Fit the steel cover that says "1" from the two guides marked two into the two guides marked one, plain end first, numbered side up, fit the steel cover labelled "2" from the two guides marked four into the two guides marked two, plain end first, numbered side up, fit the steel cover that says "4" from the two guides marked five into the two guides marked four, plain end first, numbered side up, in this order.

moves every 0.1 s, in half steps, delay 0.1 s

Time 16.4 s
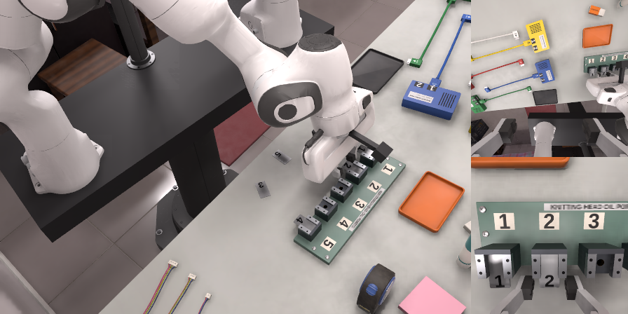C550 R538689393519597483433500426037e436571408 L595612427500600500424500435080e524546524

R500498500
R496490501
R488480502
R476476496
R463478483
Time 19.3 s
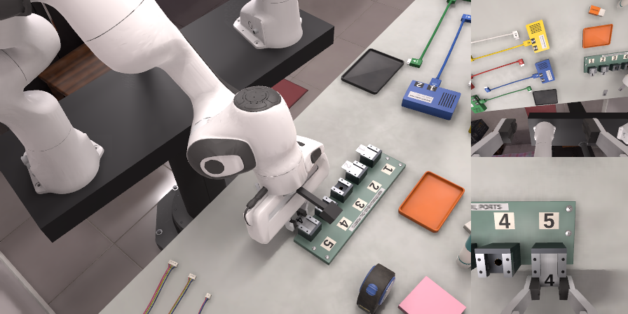C550 R511689363519597483433500426021e423563397 L595612428500600500424500435080e524546524

R486500514
R483500517
R479500519
R482500519
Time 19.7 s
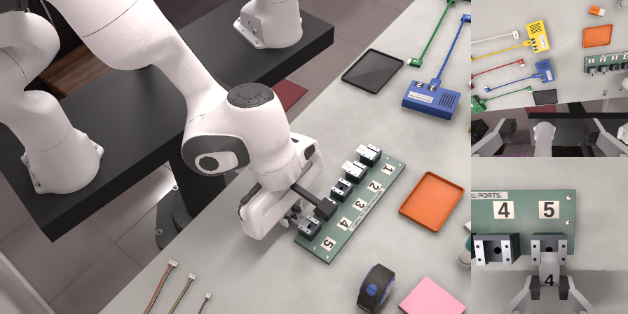C550 R508689366519597483433500426021e422561399 L595612428500600500424500435080e524546524

R494500525
R511500530
R528502534
R539500535
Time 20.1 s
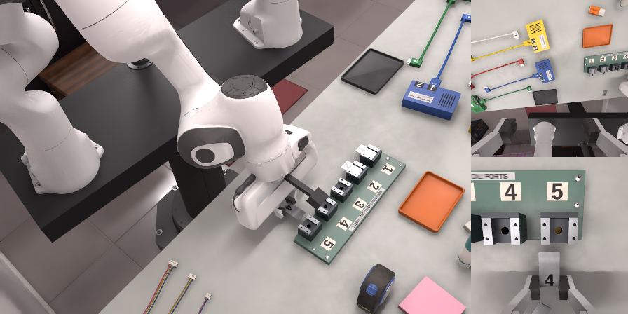C550 R506688370519597483433500426021e421560402 L595612428500600500424500435080e524546524

R537500529
R528498519
R513500507
hold
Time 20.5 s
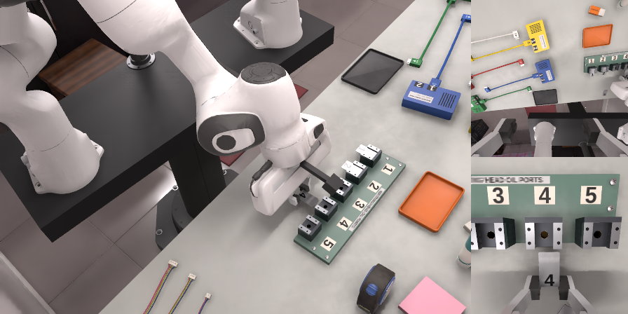C550 R513688377519597483433500426021e425562404 L595612427500600500424500435080e524546524

hold
R500500500
R502500499
R503500497
R503500497
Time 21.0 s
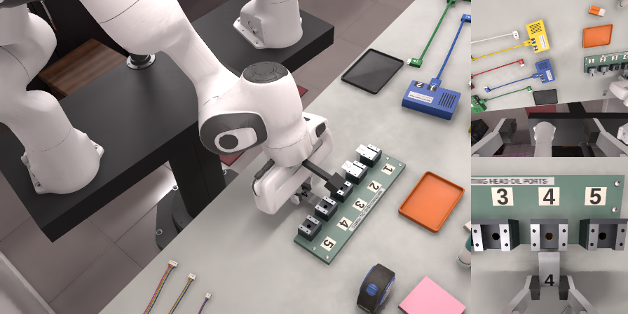C550 R515689378519597483433500426021e425562404 L595612428500600500424500435080e524546524

R503500497
R506500495
R507500492
R508500494
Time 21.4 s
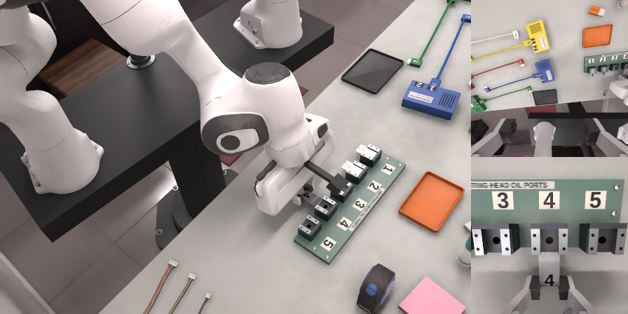C550 R516689377519597483433500426021e425563403 L595612428500600500424500435080e524546524

R508500494
R509500492
R508498491
R507500492
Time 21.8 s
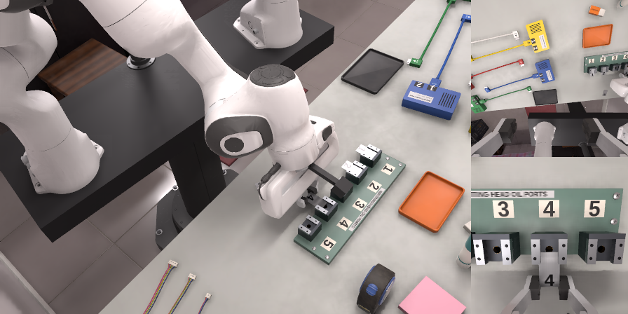C550 R517689375519597483433500426021e426564403 L595612427500600500424500435080e524546524

R509500492
R509500492
R508500494
R506500495
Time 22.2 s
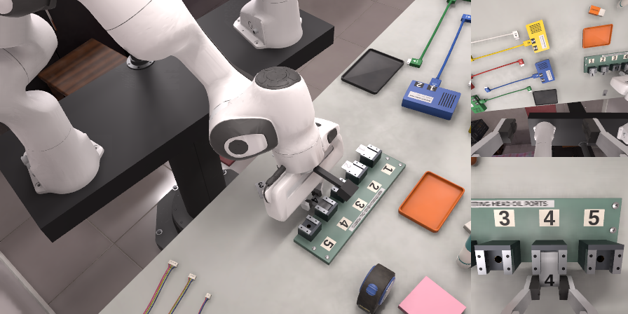C550 R519689374519597483433500426021e427565402 L595612427500600500424500435080e524546524

R503500497
hold
hold
R500500500
hold
hold
hold
R500500500500500500516
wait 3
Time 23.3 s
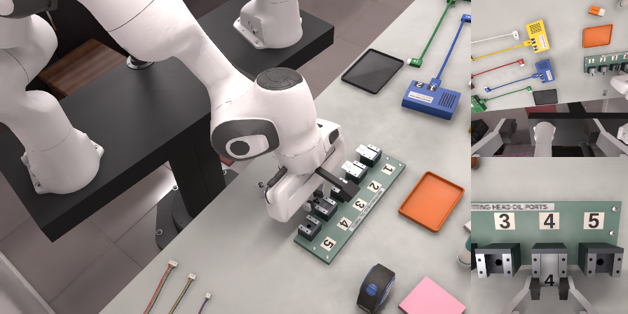C550 R520689373519597483433500426021e427565401 L595612427500600500424500435080e524546524

hold
hold
hold
R497492503
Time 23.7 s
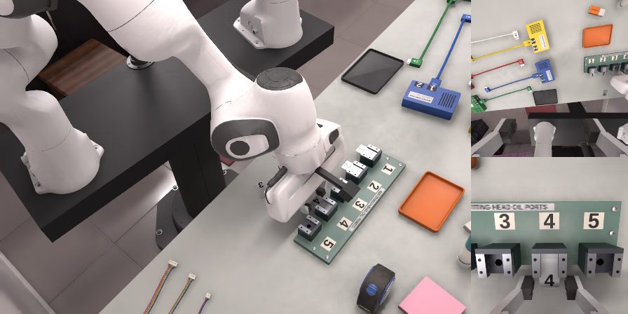C550 R520689373519597483433500426037e427565401 L595612427500600500424500435080e524546524

R492482506500500500540
R488468510500500500540
R486460511500500500522
R487444513
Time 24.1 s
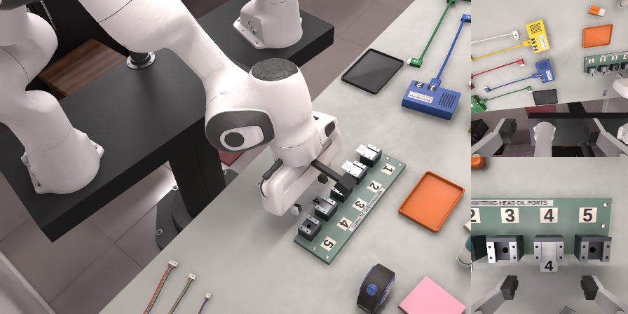C550 R518683375519597483433500426080e424562403 L595612427500600500424500435080e524546524

R487434513
R492434509
R495444504
R498460501
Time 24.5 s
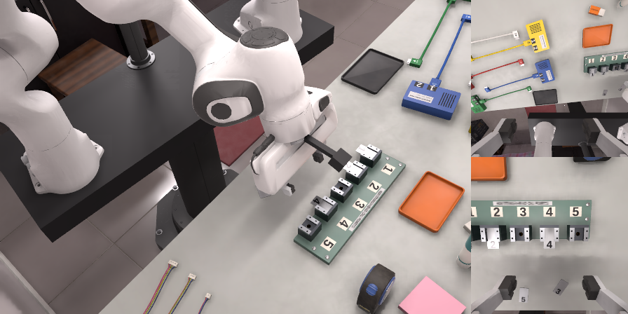C550 R516671377520596483433500426080e415555407 L595612428500600500424500435080e524546524

R500472500
R500486500
R500496500
hold
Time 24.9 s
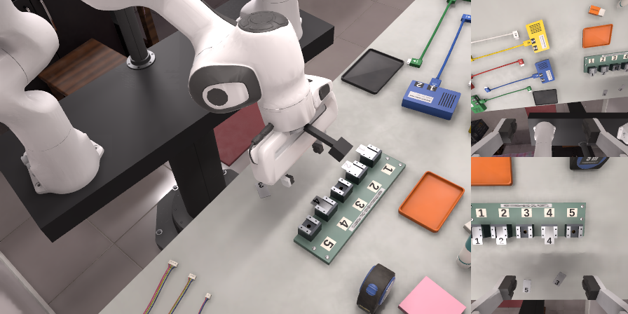C550 R515665377519597483433500426080e411553408 L595612428500600500424500435080e524546524

hold
hold
hold
hold
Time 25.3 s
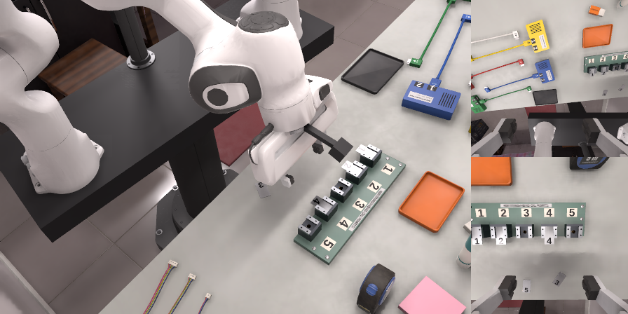C550 R515665377519597483433500426080e411553408 L595612427500600500424500435080e524546524

hold
hold
